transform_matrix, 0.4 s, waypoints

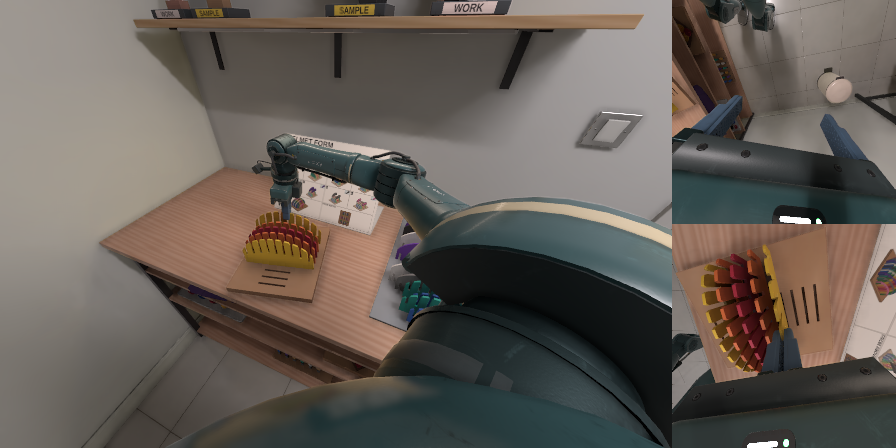R 590 -348 146, 7 6 -100, 59 -81 0, 3. L 271 330 458, 1 0 -100, 0 100 0, 110. Base. Head -45 41. Camera 89 -60 585, 54 -54 -65, -71 -71 0
right matrix: 0.802 0.593 0.070 0.590 0.590 -0.806 0.056 -0.348 0.090 -0.004 -0.996 0.146; gripper: 0.003
left matrix: -1.000 -0.001 0.007 0.271 -0.001 1.000 0.002 0.330 -0.007 0.002 -1.000 0.458; gripper: 0.110
base: 0.000 0.000 0.000
head: -0.784 0.707

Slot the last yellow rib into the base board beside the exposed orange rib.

right matrix: 0.803 0.592 0.070 0.592 0.590 -0.806 0.057 -0.347 0.090 -0.004 -0.996 0.139; gripper: 0.000
